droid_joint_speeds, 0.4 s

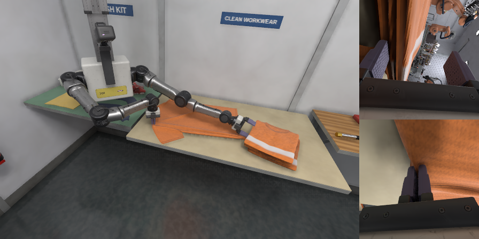R joints 74 -15 -87 88 74 -96 -64, 340 221 832, 0 1 -100, 23 97 1, 4. L joints 63 35 14 20 12 -10 80, 718 752 885, 80 57 -21, 17 12 98, 94. Torso joints 217. Base. Camera 1318 -72 1555, -73 38 -57, 43 90 5

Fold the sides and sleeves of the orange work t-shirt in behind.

[-0.01, 0.04, 0.00, 0.11, 0.00, -0.02, 0.06, 1.00, 0.00, 0.00, 0.00, 0.00, 0.00, 0.00, 0.00, 0.00, 0.000, 0.000, 0.000, 0.000]
